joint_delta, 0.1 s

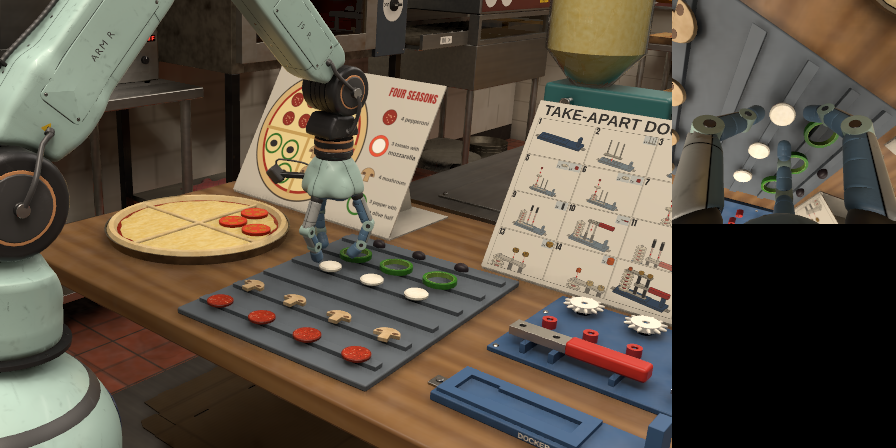R joints 4 27 102 1 43 -9, 488 -31 53, 1 1 -100, 100 7 1, 50, tips 0 -33 146, 29 17 146, -28 17 147. Torso joints 289. Base. Camera -391 -812 500, 71 62 -33, 67 -74 3

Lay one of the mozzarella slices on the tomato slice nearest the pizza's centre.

R501513499500488500499t500500500i499500500m500500500 B500500500
